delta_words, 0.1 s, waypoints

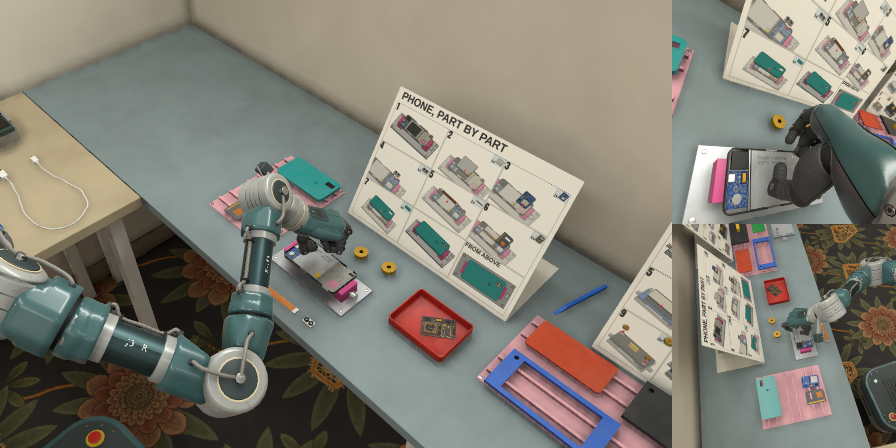R -18 923 850, 3 100 2, 95 -4 31, 15, tips 17 26 107, 17 69 108, 7 44 74, -10 40 66, -21 39 59. Base. Camera 1798, 0 71 71, 100 0 0

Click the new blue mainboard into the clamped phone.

R left 58 down 2 away 49 ccw 8 close 1t500501500i501499500m500500500r500500500l500500500 B500500500
